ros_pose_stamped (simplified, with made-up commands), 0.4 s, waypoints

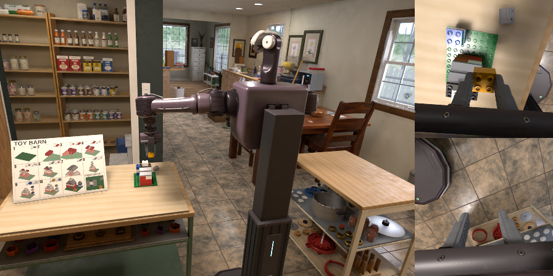R 509 -204 122, 0 0 -100, 95 -30 0, 44. L 443 476 166, 0 -1 -100, 5 -100 1, 30. Base. Camera -1032 598 789, 90 -28 -33, -28 -96 5
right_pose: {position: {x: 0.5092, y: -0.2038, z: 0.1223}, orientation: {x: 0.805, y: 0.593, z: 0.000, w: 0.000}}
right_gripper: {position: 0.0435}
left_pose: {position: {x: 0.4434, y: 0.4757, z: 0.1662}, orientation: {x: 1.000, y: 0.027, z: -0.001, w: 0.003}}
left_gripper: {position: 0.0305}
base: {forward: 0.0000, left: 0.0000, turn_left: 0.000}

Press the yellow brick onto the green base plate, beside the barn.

right_pose: {position: {x: 0.5090, y: -0.2037, z: 0.1226}, orientation: {x: 0.805, y: 0.593, z: -0.002, w: -0.002}}
left_pose: {position: {x: 0.4688, y: 0.4625, z: 0.0708}, orientation: {x: 1.000, y: -0.007, z: 0.002, w: -0.001}}
left_gripper: {position: 0.0000}
base: {forward: 0.0004, left: -0.0005, turn_left: 0.000}
